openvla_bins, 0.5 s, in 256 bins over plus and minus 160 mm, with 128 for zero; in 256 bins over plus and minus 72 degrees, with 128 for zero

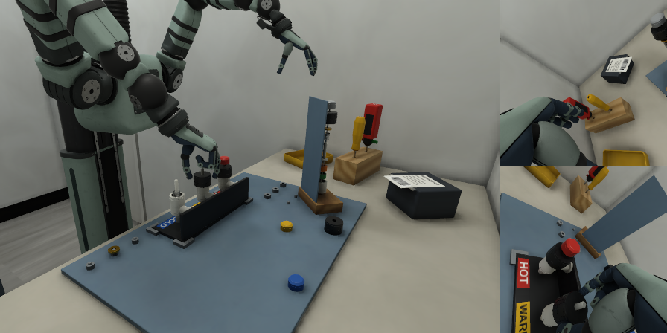R -105 17 651, -3 94 35, 99 -3 14, 27, tips 12 12 104, 12 67 106, 5 37 62, -8 34 55. L 138 -286 885, -3 94 34, -96 -12 25, 81, tips 13 10 103, 18 -89 104, 3 -89 105, -11 -90 102. Base. Camera 352, 2 -94 -34

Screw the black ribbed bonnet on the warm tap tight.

128 128 128 130 30 91 86 128 128 128 128 128 128 128 128 128 128 128 128 128 128 128 128 128 128 255 128 128 128 128 128 128 128 128 128 128 128 128 128 128 128
